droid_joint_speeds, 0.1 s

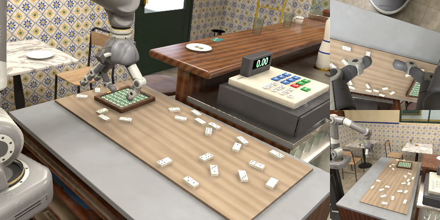R joints 18 0 14 115 -22 77 -115, 475 -26 293, 0 0 -100, 0 100 0, 44, tips 0 -41 167, 30 124 158, 0 27 160, -30 124 158. Torso joints 827. Base. Camera -305 -677 738, 76 47 -44, 55 -83 7

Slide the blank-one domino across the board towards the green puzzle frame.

[0.00, 0.08, 0.00, -0.06, -0.03, 0.00, 0.00, 0.78, 0.000, 0.010, -0.006, 0.000, 0.000, 0.000, 0.000, 0.000, 0.000, 0.000, 0.000, 0.000, 0.000, -0.012, 0.000, -0.02]
